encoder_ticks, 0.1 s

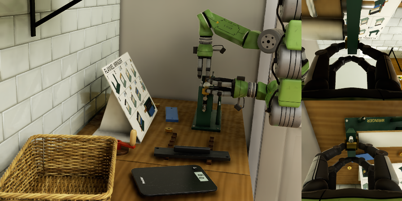R joints -5 24 53 31 125 141 10, 614 -157 1070, -3 0 -100, -50 87 1, 26, tips 18 -21 146, 18 21 146, -18 5 141, -18 -5 141. L joints -60 -3 6 92 53 109 140, 471 25 1083, 87 50 3, -50 87 0, 26, tips 18 21 146, 18 -21 146, -18 -6 141, -18 5 141. Torso joints 835. Base. Camera -362 1396 1442, 61 -74 -26, -76 -64 5
1997,2317,2653,2397,3475,3650,2161,26,18,-21,146,18,21,146,-18,5,141,-18,-5,141,1366,2010,2121,3091,2655,3288,3643,26,18,21,146,18,-21,146,-18,-6,141,-18,5,141,835,0,0,2048

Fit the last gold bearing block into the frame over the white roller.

1996,2319,2654,2396,3474,3652,2161,11,18,3,136,18,-11,132,-18,-9,133,-18,9,133,1367,2010,2121,3090,2658,3289,3643,11,18,-1,136,18,12,131,-18,8,133,-18,-8,133,835,0,0,2048
